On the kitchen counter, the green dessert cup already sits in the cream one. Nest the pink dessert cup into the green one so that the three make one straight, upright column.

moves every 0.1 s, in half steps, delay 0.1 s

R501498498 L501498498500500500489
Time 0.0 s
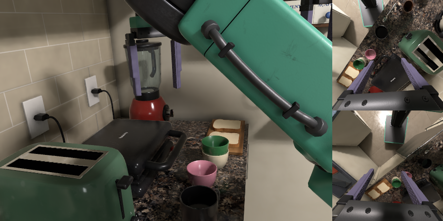C518 R580524396500600500411500454080e647485376 L493534384500600500412500453080e505491312

L509504503500496500500
L522514516502492499478
L536532529503486497500
L550552539503480497489
L552572541503476497500
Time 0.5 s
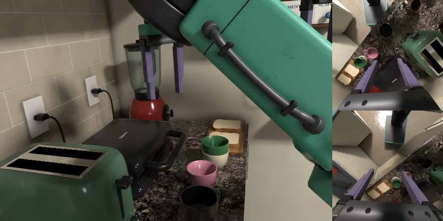C518 R580524395500600500411500454080e647485376 L498539388501600501416502447048e505491314

L547588538503476497489e489526526
L539598532505478496500e482534522
L530602524505478496496
L524604518505476496500
L519606515505476496500
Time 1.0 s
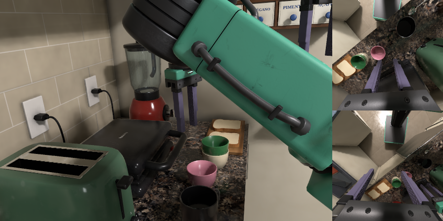C518 R580524396500600500411500454080e647485376 L508561397503600503427505432032e503497320

L517600514505478496500
L512588511505478496500
L506566506503480497500e489532514
L502544501503484497500e492524509
L502524499504490499500
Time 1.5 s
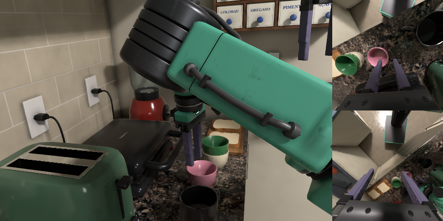C518 R580524396500600500411500454080e647485376 L512587401505600507444509418032e501505325

hold
hold
L502498499500500500500
hold
hold
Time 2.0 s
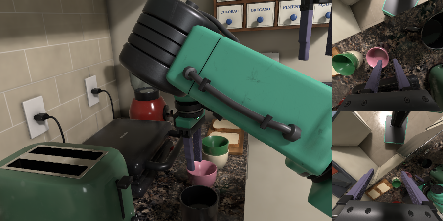C518 R580524396500600500411500454080e647485376 L512589401505599508447510416032e500507325

L499510498
L500528500e490528509
L502544501e489536512
L501550504
L502542501
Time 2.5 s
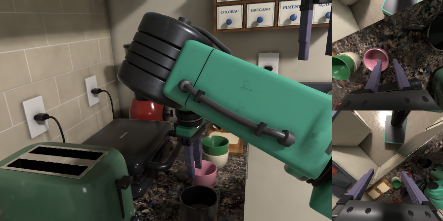C518 R580524396500600500411500454080e647485376 L512596401505600508447510416032e499511326

L502530501
L504516499
L501506498
hold
L499498498500500500468
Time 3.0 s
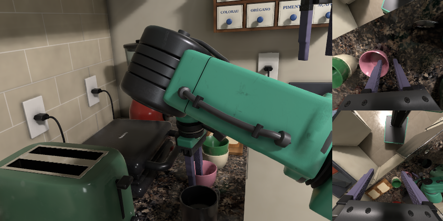C518 R580524396500600500411500454080e647485376 L513602402505600508447510416032e499514328

hold
hold
hold
hold
hold
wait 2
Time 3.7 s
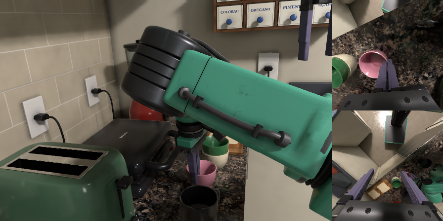C518 R580524396500600500411500454080e647485376 L512602402505600508447510416002e499514328

L503496495
hold
hold
L499494498
L501478498
L502458499
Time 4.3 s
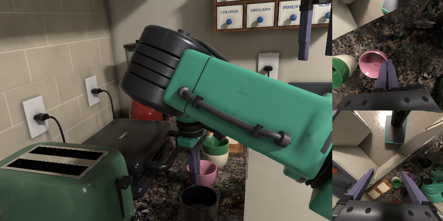C518 R580524396500600500411500454080e647485376 L512602402505600508447510416002e499514328

L502430501
L506406506e513466494
L515398523e524468511
L525404542e537480533
L537432566e553498559
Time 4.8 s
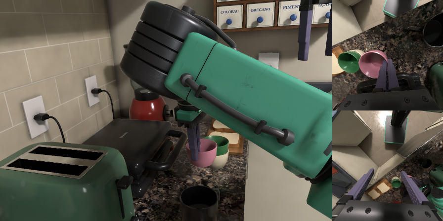C518 R580524395500600500411500454080e647485376 L514583404505600508447510416002e501507327

L546464582e569516577
L545492580e573530576
L539508568e569538563
L528514544e553534543
L515516523
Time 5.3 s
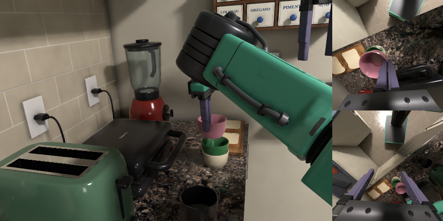C518 R580524396500600500411500454080e647485376 L524575423506600507447509416002e518512344

L505508509
L500502500
L499498496502500499500
L499498496
R501500498 L499500496
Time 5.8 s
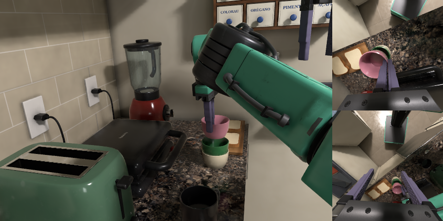C518 R580524396500600500411500454080e647485376 L526577427505600508447510416002e522515347

L499510496
L499522496
L498528494
L500528494502500499500
L501524496
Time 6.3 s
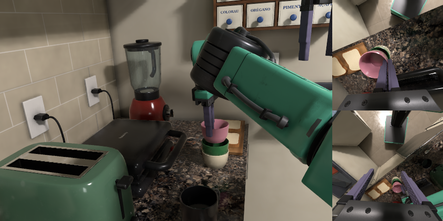C518 R580524396500600500411500454080e647485376 L526581427505600508447510416002e521516347

L501518496
L499512496
L499508496
L501504498
hold
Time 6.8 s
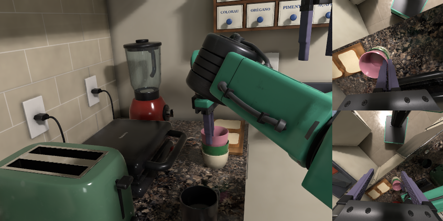C518 R580524396500600500411500454080e647485376 L526587427506599509447510416002e520518347

hold
hold
L499498496500500500524
hold
hold
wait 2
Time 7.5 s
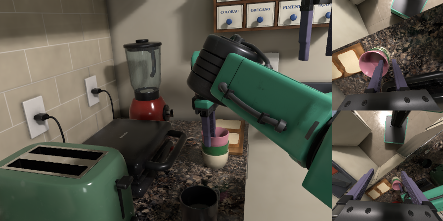C518 R580524396500600500411500454080e647485376 L526587427506599509447510416026e520519347

hold
L501490496
L500474494
L498452492
L497428489e508470493
L497412489500500500518e515464493
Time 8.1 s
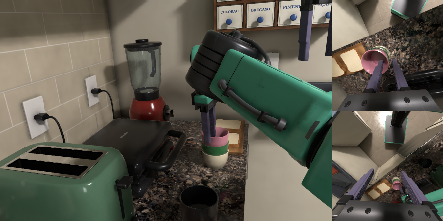C518 R580524396500600500411500454080e647485376 L526582426506599509447510416026e520516346

L497408489
L497420489
L497442490
L498466492
hold
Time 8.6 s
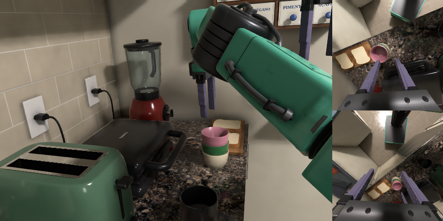C518 R580524396500600500411500454080e647485376 L525561424506599509447511416044e522509345

hold
hold
hold
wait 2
L500500494
hold
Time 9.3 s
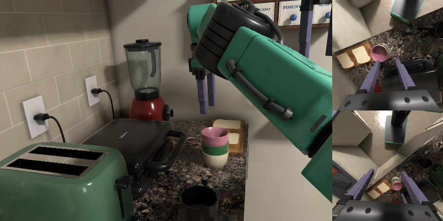C518 R580524396500600500411500454080e647485376 L525560424506599509447510416044e523508345

hold
hold
hold
hold
hold
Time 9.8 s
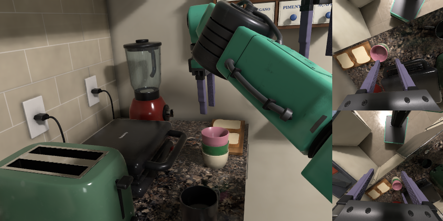C518 R580524396500600500411500454080e647485376 L524560424506599509447510416044e522508344

hold
hold
hold
hold
hold
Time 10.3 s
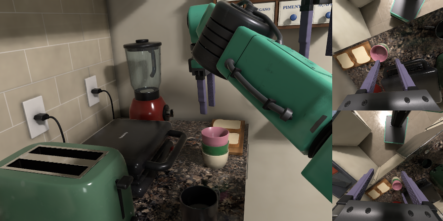C518 R580524396500600500411500454080e647485376 L524560424506599509447510416044e522508344

done
